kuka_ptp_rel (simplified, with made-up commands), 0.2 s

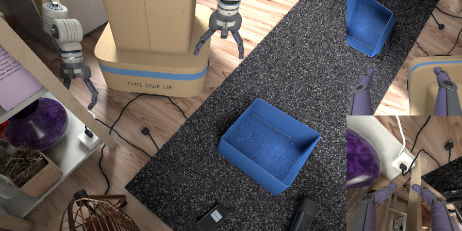R joints 37 19 -44 92 -10 -63 -45, 506 -161 223, 50 7 -86, -21 98 -4, 33, tips 0 -25 146, 0 24 147. L joints 106 44 -113 136 -73 -24 -91, 304 274 325, 0 0 -100, 0 -100 0, 126, tips 0 75 146, 0 -74 147. Torso joints 28. Camera 902 217 792, -57 -10 -82, -15 99 -1

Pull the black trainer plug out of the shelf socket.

R: PTP_REL {A1 0.12, A2 -1.16, A3 3.32, A4 -2.68, A5 -2.50, A6 1.77, A7 0.71}
R: GRIP(33.0)
